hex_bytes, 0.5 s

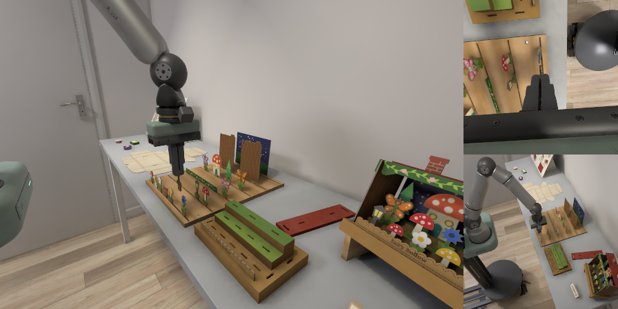R -134 194 488, 0 100 0, -80 0 -60, 1. Base. Camera 315, 0 30 95, 100 1 0

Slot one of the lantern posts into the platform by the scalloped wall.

D5477D854800800800FF6800800800
